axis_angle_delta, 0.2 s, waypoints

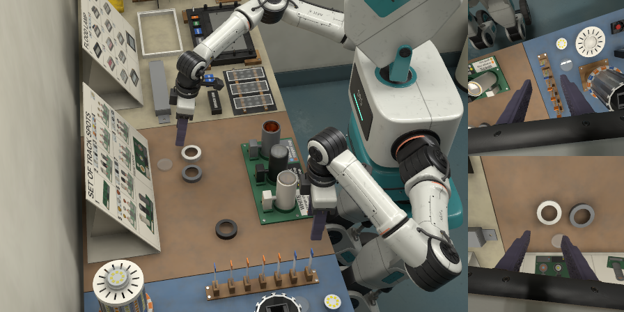R 613 -154 95, 17 -1 -99, 8 100 0, 61. L 313 318 254, 0 -1 -100, 7 100 -1, 57. Base. Camera 571 1162 1422, -6 -67 -74, -100 9 0

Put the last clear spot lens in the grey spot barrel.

right position: 3.9 2.7 -2.5; rotation: 0.06 -0.95 -0.30 1.7
left position: -0.3 4.1 1.0; rotation: 0.15 0.06 0.99 3.0
base: 0.0 0.0 0.0
